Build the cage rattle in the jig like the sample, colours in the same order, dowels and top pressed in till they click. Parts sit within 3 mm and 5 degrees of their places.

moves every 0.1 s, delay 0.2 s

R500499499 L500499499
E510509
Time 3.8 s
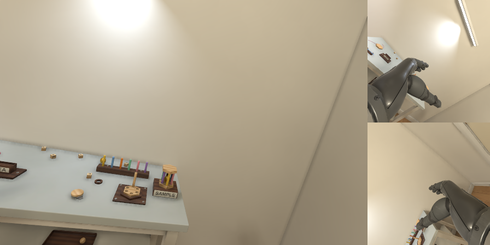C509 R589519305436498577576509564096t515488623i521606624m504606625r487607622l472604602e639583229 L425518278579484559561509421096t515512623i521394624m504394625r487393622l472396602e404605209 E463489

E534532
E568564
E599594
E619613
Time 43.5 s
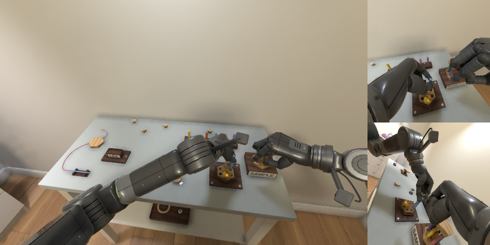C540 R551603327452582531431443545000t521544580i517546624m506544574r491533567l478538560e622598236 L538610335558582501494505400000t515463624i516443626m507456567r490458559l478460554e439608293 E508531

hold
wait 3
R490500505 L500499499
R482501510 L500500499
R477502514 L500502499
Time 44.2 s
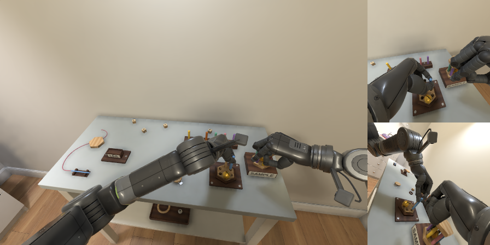C540 R551603327452582531431443545000t521544580i517546624m506544574r491533567l478538560e622598236 L538611335558582501494505400000t515463624i516443626m507456567r490458559l478460554e439608293 E508531

R478503514 L500502499
R480505512 L500502498
R484506509
R490505504 L499501499
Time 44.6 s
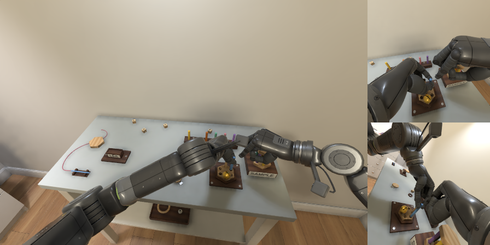C540 R543604333452582531431443545000t521544580i517546624m506544574r491533567l478538560e617601242 L538612334558582501494505400000t515463624i516443626m507456567r490458559l478460554e439608293 E508531

R495504501 L499501500
R499503499
hold
hold
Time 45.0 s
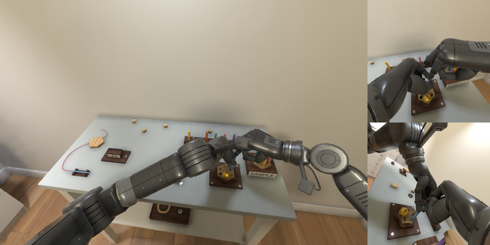C540 R540607335452582531431443545000t521544580i517546624m506544574r491533567l478538560e614603245 L538612334558581501494505400000t515463624i516443626m507456567r490458559l478460554e439609292 E508531

hold
R499503499
R499507498 L498500499
R500509497 L498501499
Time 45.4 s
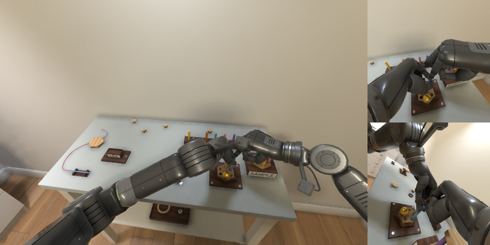C540 R540607335452582531431443545000t521544580i517546624m506544574r491533567l478538560e614603245 L538613334558582501494505400000t515463624i516443626m507456567r490458559l478460554e439609292 E508531

R501509497 L499502499
R501510497 L499503499
R501512498 L499504499
R500508500 L499503500
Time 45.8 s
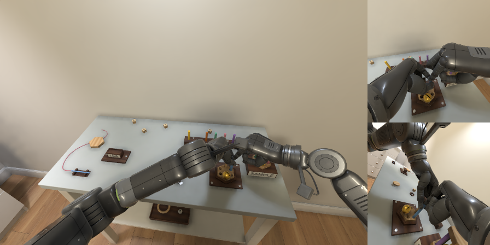C540 R540610334451581531432442544000t521544580i517549625m506544574r491533567l478538560e614604244 L538613335558582501494505400000t515463624i516443626m507456567r490458559l478460554e439609292 E508531

R498503501
R496494502
R495487503 L499499499
R496487503
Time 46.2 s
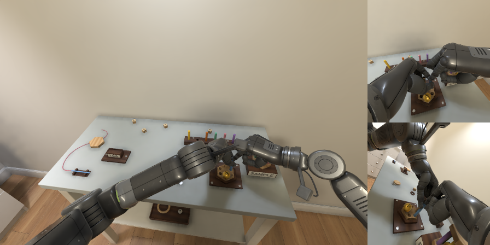C540 R540611334451582531432442545000t521544580i517549625m506544574r491533567l478538560e614605243 L538615335558582501494505400000t515463624i516443626m507456567r490458559l478460554e438610292 E508531

hold
hold
R499498499
hold
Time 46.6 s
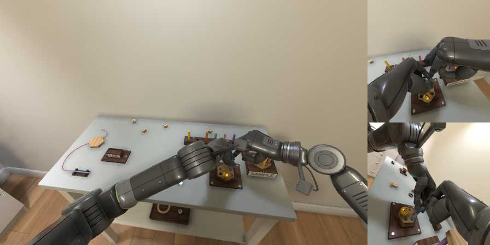C540 R539608335452582531431443545000t521544580i517547624m506544574r491533567l478538560e614603246 L538614334558582501494505400000t515463624i516443626m507456567r490458559l478460554e438610291 E508531

R499496499 Lt500497499i501504499
R500491498 Lt500499500i500501500
R502487497 Lt500501500i500499500
R505486495 Lt500502500i499498500
R507489494 Lt500502500i500498500
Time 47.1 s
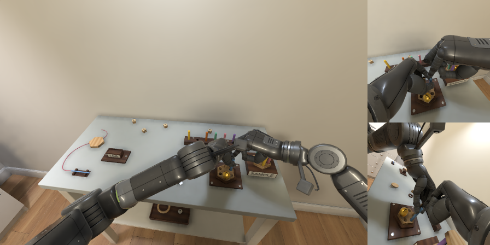C540 R539606335452582531431443545000t521544580i517547624m506544574r491533567l478538560e614603246 L538614334558582501494505400000t515463624i516443626m507456567r490458559l478460554e438610291 E508531

R510492492 L499498499t500503500i499497500
R511495491 L499494499t500506500i499494500m500500502r500500502l500500502
R511496491 L499489499m500499504r500500503l500500503
R511495491 L498483499r500500504e501492508
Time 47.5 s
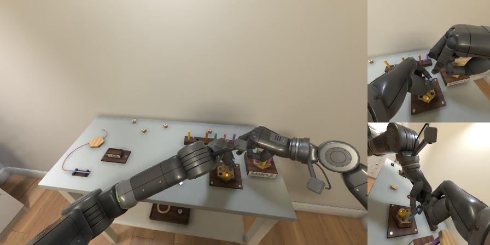C540 R542602333452582531431443545000t521544580i517547624m506544574r491533567l478538560e617601244 L538615334558582501494505400002t515466625i516441626m507456566r490458559l478460554e438610291 E508531

R512495492 L496477500m500499503e500489510
R509497492 L497475507500498500500r500500502l500500502e504487511
R505498493 L500478518500494499500m500500502r500500502e511487510
R501500494 L501484527500489499500
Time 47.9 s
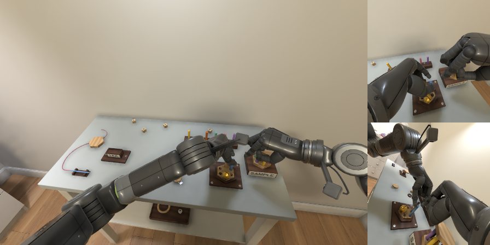C540 R547601329452582531431443545000t521544580i517547624m506544574r491533567l478538560e620599240 L537609334558582501494505400010t515471624i515435626m507455570r490459563l478460557e438607294 E508531

R501501494 L500492530501484499500m499500502l501501501
R501501493 L500498528501481500500r500501501
R501501492 L499500527501480500500m500501501
R501501492 L499499528500480499500m500501501r500501501
